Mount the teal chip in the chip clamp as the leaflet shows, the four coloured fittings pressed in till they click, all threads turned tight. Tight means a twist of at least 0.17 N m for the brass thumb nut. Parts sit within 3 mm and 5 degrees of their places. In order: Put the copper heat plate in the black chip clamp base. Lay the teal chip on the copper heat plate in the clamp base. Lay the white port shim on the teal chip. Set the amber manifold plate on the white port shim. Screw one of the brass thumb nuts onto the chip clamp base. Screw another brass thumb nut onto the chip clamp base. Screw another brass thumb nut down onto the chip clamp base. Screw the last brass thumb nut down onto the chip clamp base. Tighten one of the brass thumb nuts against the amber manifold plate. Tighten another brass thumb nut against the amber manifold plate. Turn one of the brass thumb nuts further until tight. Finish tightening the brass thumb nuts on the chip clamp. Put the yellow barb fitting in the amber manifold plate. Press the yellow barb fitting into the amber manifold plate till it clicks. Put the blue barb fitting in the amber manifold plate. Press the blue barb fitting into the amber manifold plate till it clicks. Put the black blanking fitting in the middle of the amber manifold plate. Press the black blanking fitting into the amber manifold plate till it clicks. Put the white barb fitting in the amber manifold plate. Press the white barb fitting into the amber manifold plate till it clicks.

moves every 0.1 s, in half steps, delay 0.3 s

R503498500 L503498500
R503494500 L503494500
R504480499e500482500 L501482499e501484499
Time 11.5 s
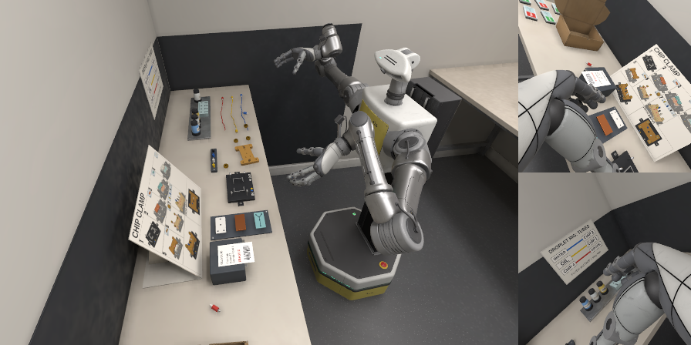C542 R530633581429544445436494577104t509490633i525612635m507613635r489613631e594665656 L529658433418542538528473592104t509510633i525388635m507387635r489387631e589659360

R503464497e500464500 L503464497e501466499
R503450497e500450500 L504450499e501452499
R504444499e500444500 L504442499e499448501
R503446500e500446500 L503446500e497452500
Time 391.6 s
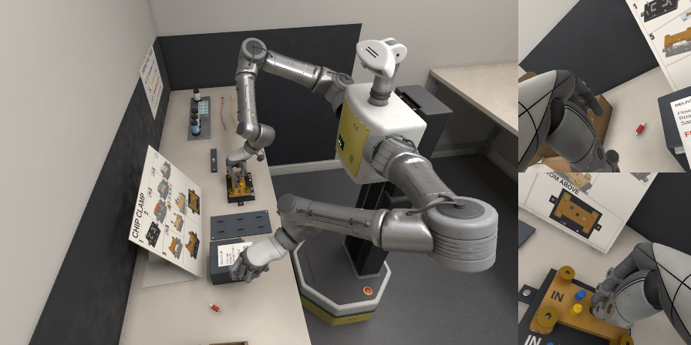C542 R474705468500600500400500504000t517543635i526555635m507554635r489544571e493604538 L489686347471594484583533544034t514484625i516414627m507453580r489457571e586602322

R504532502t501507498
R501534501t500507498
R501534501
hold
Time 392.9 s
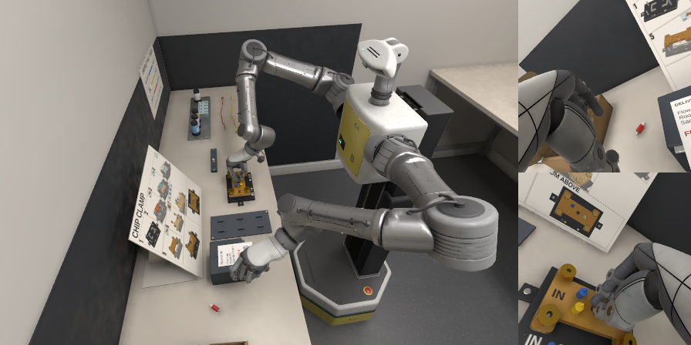C542 R474706468500600500400500504000t517543633i525553635m506550632r489544568e493606537 L489686347471594484583533544034t514484625i516414627m507453580r489457571e585602322

Rt500507498r500501499
Rt501508497i499496498m500499499
Rt501509497m500498499
R501500501t501510496i498495498m500497498r500500499
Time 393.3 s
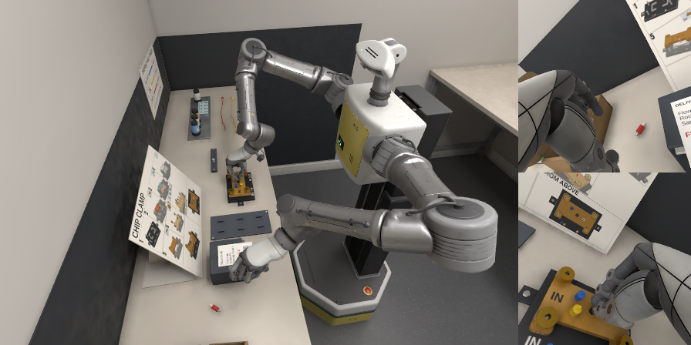C542 R474704468500600500400500504000t517544634i526554635m507552634r489544568e493604538 L489686347471594484583533545034t514484625i516414627m507453580r489457571e586602322

R501490501t500508497i499497499m500499499
R501472504t499498499i500505500m500508501r500499501
R486462526497504506500t498487501i501514501m501517502r500499504
R461466561495512513500t497484501i502517501m501518502r500499504e519478553
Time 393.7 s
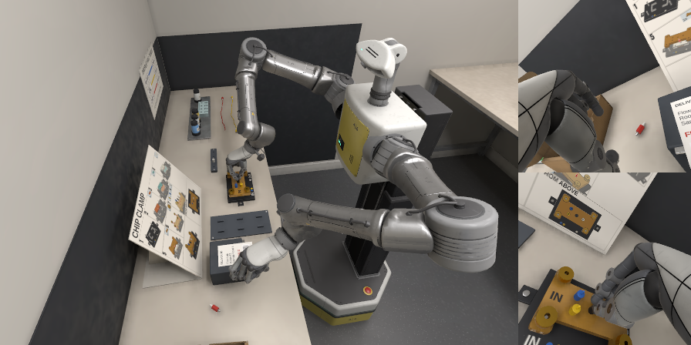C542 R474704468500600500400500504000t518545634i526555635m507552634r489544567e493604538 L489686347471594484583533544034t514484625i516414627m507453580r489457571e586602322

R439478593495518515500i500512500m500512501r500500503
R428490608494520514500
R422500610496520507500m499502500
R421508609500522497500
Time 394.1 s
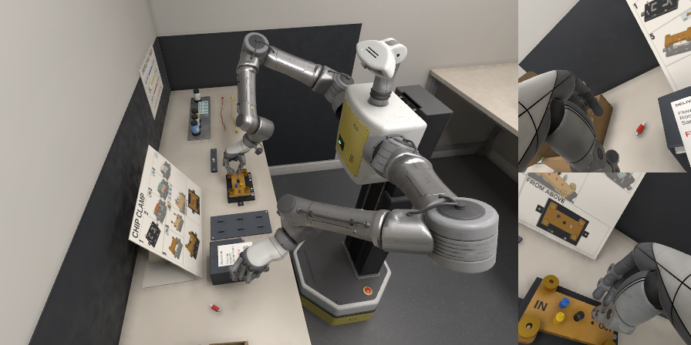C542 R470698473496600499400496507016t516535634i527567636m508567635r489543570e496600544 L489686347470594484583533544034t514484625i516414627m507453580r489457571e586602322

R429510599502520490500
R436514587503518489500e510514534
R451510568503514489500
R469508546503508492500
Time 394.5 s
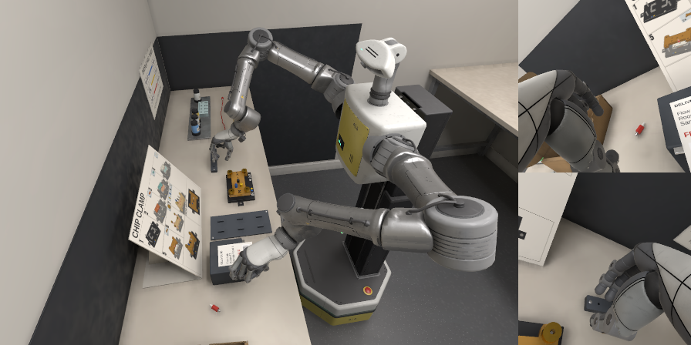C542 R454698495491600497403492522027t515529634i526572635m507572636r489544571e501601561 L489686348471594484583533544034t514484625i516414627m507453580r489457571e586602322

R485502525502504496500
R495500510
hold
hold
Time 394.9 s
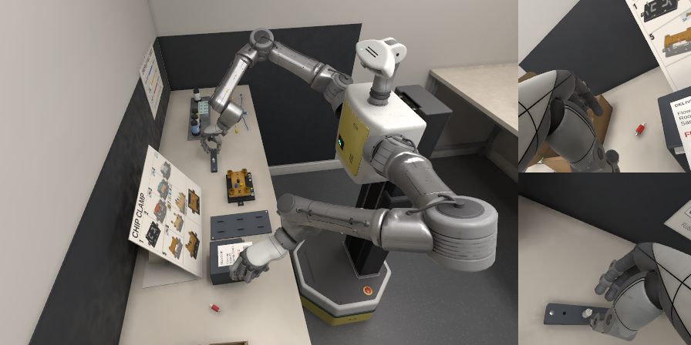C542 R443700509500600500405500531027t515529634i526572635m507572636r489544571e503604567 L489686347471594484583533544034t514484625i516414627m507453580r489457571e586602322

hold
hold
hold
hold
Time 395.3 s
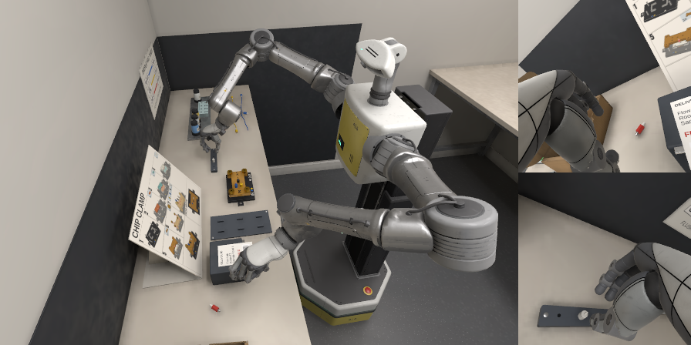C542 R442700510500600500405500532027t515529634i526572635m507572636r489544571e503604568 L489686347471594484583533544034t514484625i516414627m507453580r489457571e586602322

R503516500
R503536500
R501552501
R500556503
R501546501
R504530502
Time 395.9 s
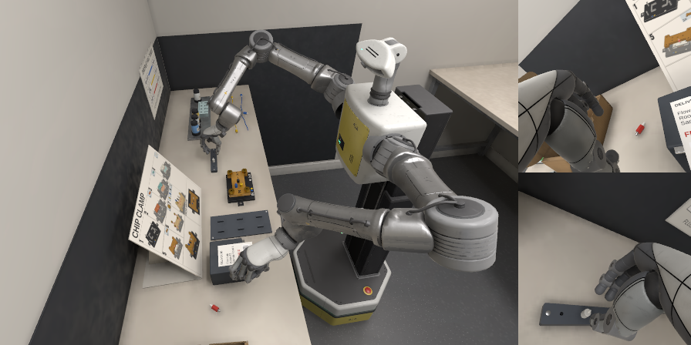C542 R442704510500600500405500532027t515529634i526572635m507572636r489544571e502606567 L489686347471594484583533544034t514484625i516414627m507453580r489457571e586602322

R504514502
hold
hold
hold
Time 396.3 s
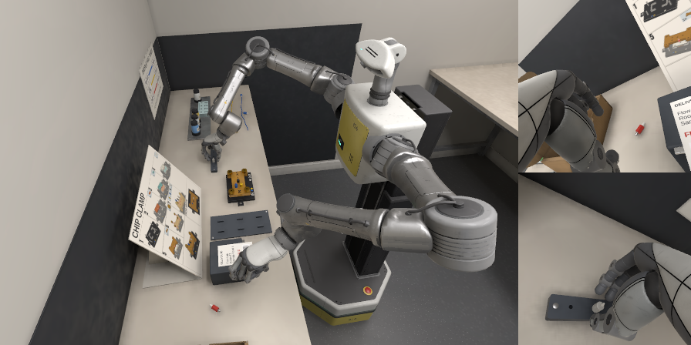C542 R442714510500600500405500532027t515529634i526572635m507572636r489544571e499611565 L489686347471594484583533544034t514484625i516414627m507453580r489457571e586602322

Rt501504500i500497500m500496500
Rt501506500i500495500m500494500
hold
Rt501504500i500495500m500494500
Rt501504500i500495500m500494500
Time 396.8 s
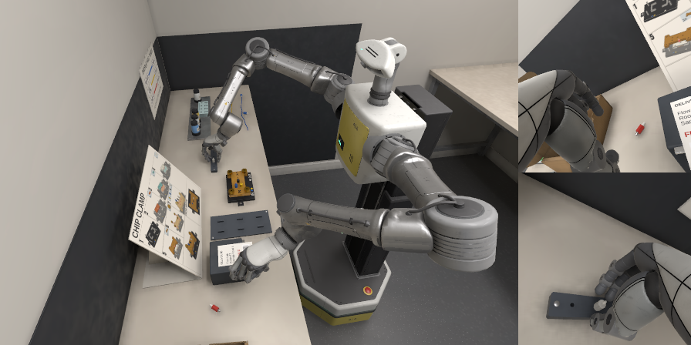C542 R442714510500600500405500532025t515530634i526571635m507572636r489544571e499612565 L489686347471594484583533544034t514484625i516414627m507453580r489457571e586602322

R501498501t501504500i500495500m500494500
Rt501504500i500495500m500494500
Rt501504500i500495500m500494499
Rt500499500i500495500m500499499
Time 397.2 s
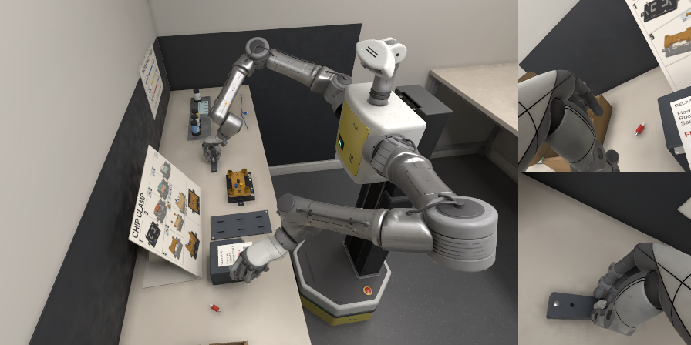C542 R442714510500600500405500532012t516536634i526565635m507564636r489544571e499612565 L489686347471594484583533544034t514484625i516414627m507453580r489457571e586602322

Ri499494500
Rt501506498i499499499m500496498
Rt501512497i499498498m500494498r500500497
R501490501t501510498i499500499m500495499
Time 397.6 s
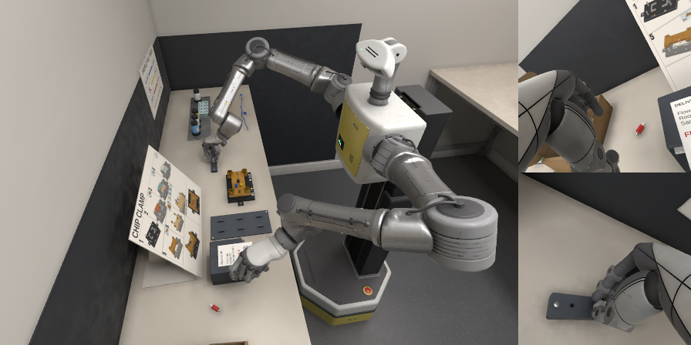C542 R442714510500600500405500532005t516538635i526559636m507560636r489544571e499612565 L489686347471594484583533544034t514484625i516414627m507453580r489457571e586602322

R503472500t501508498i499498499r500500497
R515450489500494503500t501507498i499497499m499495498r500500497
R532434470500484506500t500507498i499496498r500500497e517456503
R554436444498470510500t500507498r500500497e516454496
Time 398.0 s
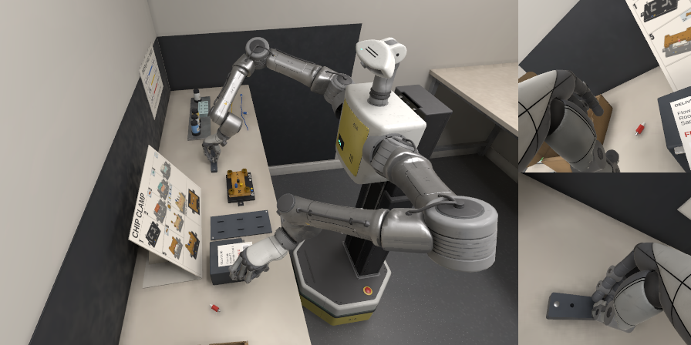C542 R442714510500600500405500532004t517540634i526559636m507559636r489544569e499612565 L489686347471594484583533544034t514484625i516414627m507453580r489457571e586602322

R574456421498458510500t500508497m500494497r500501497
R585480407500452506500t501509497i499496499r500501497
R586494401503448500500t501510497i499495499r500501497
R580504409503452494500t500508498i499496499
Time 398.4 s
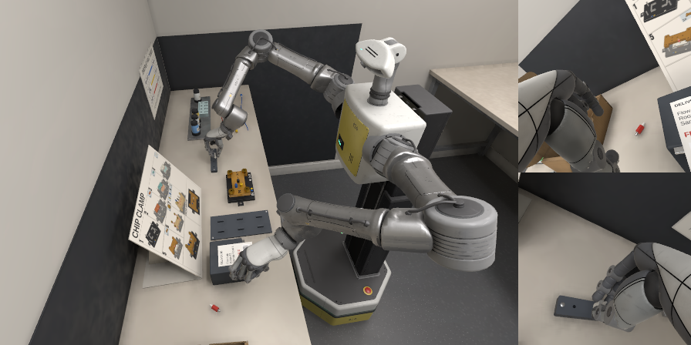C542 R446704506497600500403497525003t517540634i525559635m507559636r489544566e502604566 L489686347471594484583533544034t514484625i516414627m507453580r489457571e586602322

R571508420503458492500t500509497r500501498
R554510441502468490500t500510497i499496498e486496461
R535506462500478492500t500510496r500502499
R520502481500488494500t500510497
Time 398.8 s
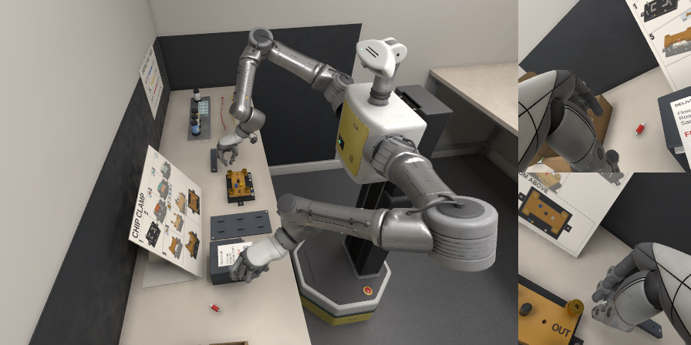C542 R465700484495600499401495486003t517540634i525559636m507559636r489545562e501601560 L489686347471594484583533544034t514484625i516414627m507453580r489457571e586602322

Rt500508498
R504500502t500507498i500497499m499495498
Rt500507498r500499501
Rt500507498
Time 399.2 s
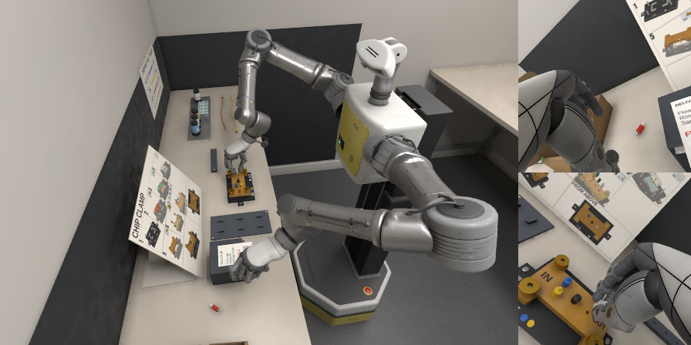C542 R473702475500600500405500469003t517540634i525559635m507559636r489547560e499600554 L489686347471594484583533544034t514484625i516414627m507453580r489457571e586602322

R501504501501500501500t500507498
R501512501506500503500t500507498
R501518501506500503500t500507498
R501518501t499507498
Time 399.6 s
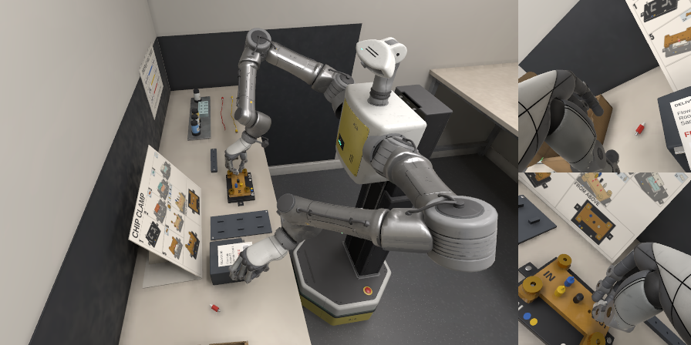C542 R474702475500600500405500469003t517540634i526559635m506559636r489546561e499600553 L489686347471594484583533544034t514484625i516414627m507453580r489457571e586602322

R500514503t499507498
R501510504t499507498r500500501
R503508503t499507498
R503506503t499507498
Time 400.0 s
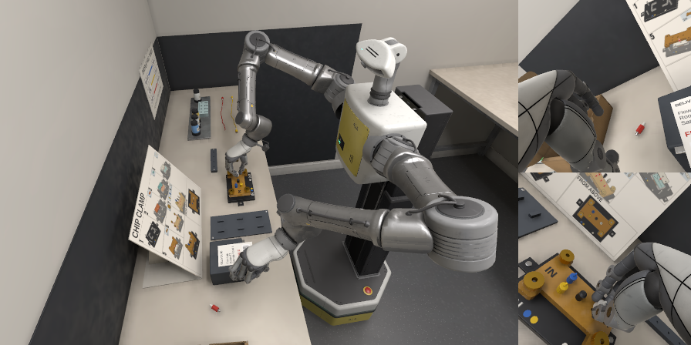C542 R474705475499600503405500469003t517540634i526559635m506559636r489546561e497602551 L489686347471594484583533544034t514484625i516414627m507453580r489457571e586602322

R501504501t499507498
R501502501t499507498
R501502501t499507498m500496498
Rt499507498
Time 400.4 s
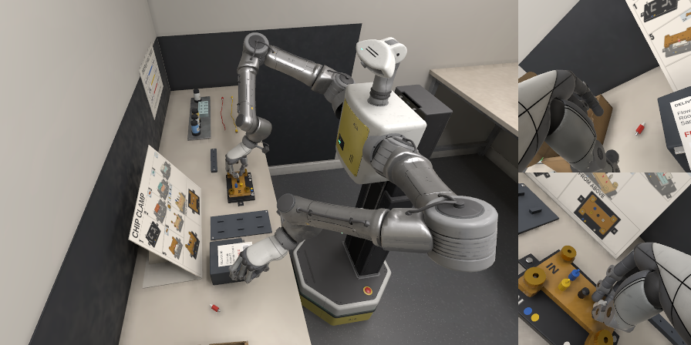C542 R474707475499600503405500469003t517540634i526559635m506559636r489546562e496603550 L489686347471594484583533544034t514484625i516414627m507453580r489457571e586602322

Rt499507498
Rt499507498
Rt499507498
Rt499504499i499499500m500498499
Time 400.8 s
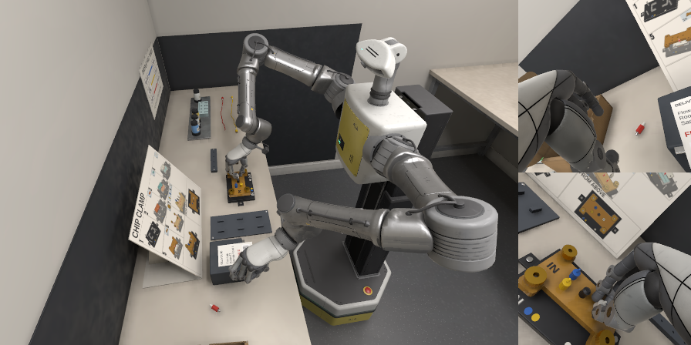C542 R473708475499600503405500469003t517540634i526559635m506559636r489546562e496604550 L489686347471594484583533544034t514484625i516414627m507453580r489457571e586602322

Rt500501500i500501500m500499500
Rt500499500m500501500
hold
Rt500499500i500501500m500501500
Rt500499500i500502500m500502500
Rt499495500i500506500m500506500
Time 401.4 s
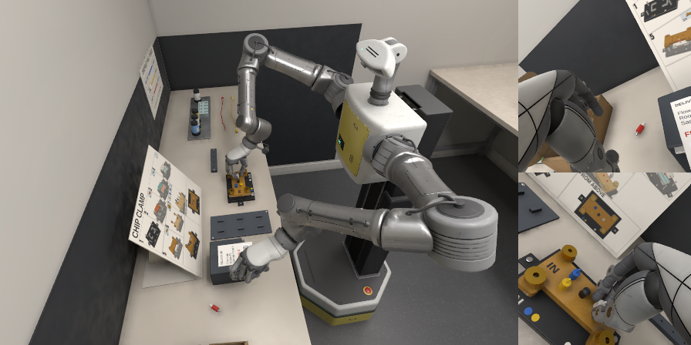C542 R473708475499600503405500469005t517539635i526560635m506559636r489546562e496604550 L489686347471594484583533544034t514484625i516414627m507453580r489457571e586602322

Rt499493499i500507500m500509499r500498504
Rt499495499m500507499r500499506
Rt500499500m500503500r500499506
Rr500499505
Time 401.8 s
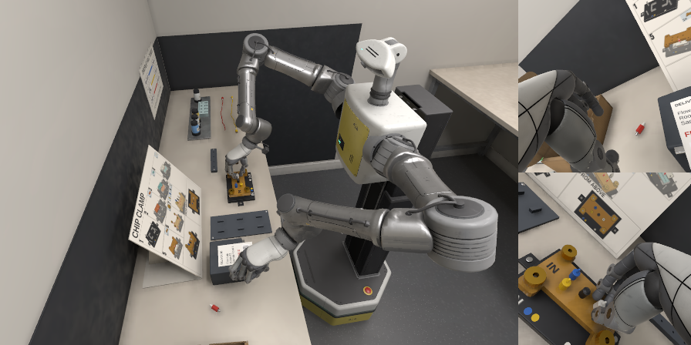C542 R473708475499600503405500469010t516537635i526562635m506562636r489546562e496604550 L489686347471594484583533544034t514484625i516414627m507453580r489457571e586602322

hold
hold
Rr500500501
R503494503
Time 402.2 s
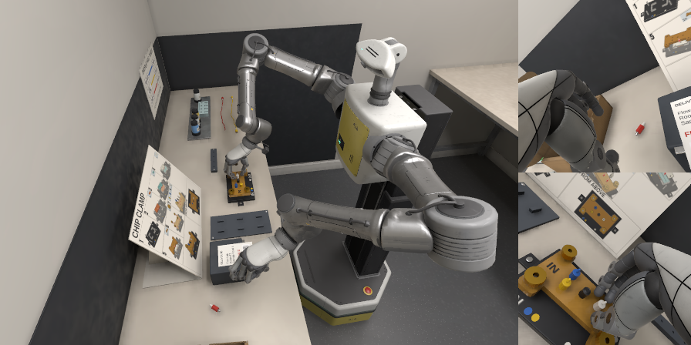C542 R473708475499600503405500469020t516532634i526568635m506569635r489544569e496604550 L489686347471594484583533544034t514484625i516414627m507453580r489457571e586602322

R501488501497500500500i499501500
R501484501496500498500
R500486503496500498500
R500490503496500498500
hold
